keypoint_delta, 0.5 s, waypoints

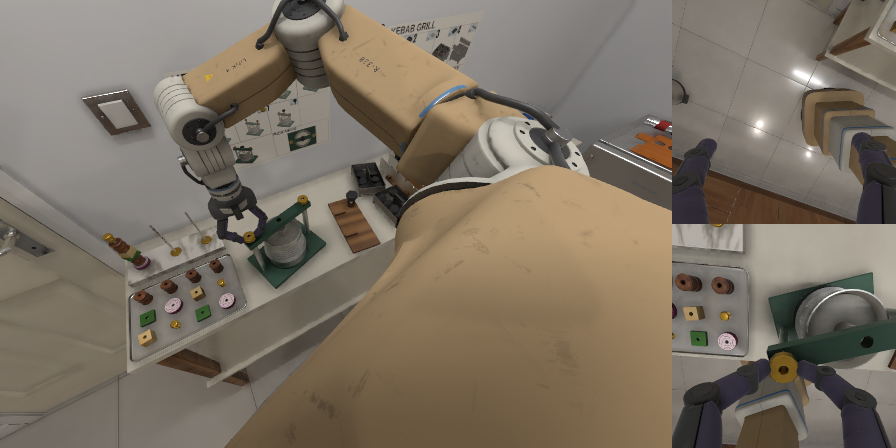R -210 471 335, 0 100 0, 85 0 53, 22, tips 0 -20 145, 0 18 145. L -507 316 -238, 0 100 0, 56 0 83, 126, tips 0 75 146, 0 -74 147. Base. Head -56 52. Camera 660, 0 79 62, 100 0 0

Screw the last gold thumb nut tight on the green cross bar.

R499500500514501537487500463t500519492i500472487 L500500500500500500500500500
